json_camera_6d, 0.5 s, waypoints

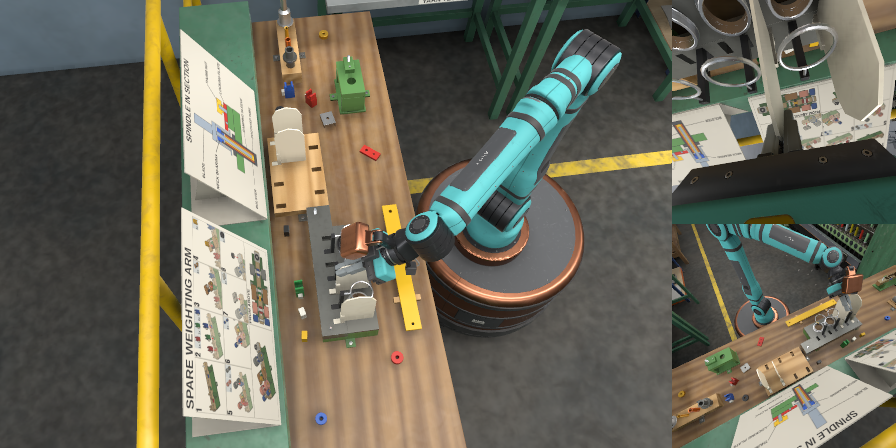R 14 104 1305, -82 35 46, 13 89 -45, 3. Camera 2227, 0 -45 -89
{"arm": {"position": [0.014, 0.104, 1.305], "rotation": [0.561, 0.307, 0.769, 0.127, 0.886, -0.447], "gripper": 0.003}}

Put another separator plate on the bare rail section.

{"arm": {"position": [0.014, 0.108, 1.312], "rotation": [0.561, 0.306, 0.769, 0.126, 0.887, -0.445], "gripper": 0.000}}
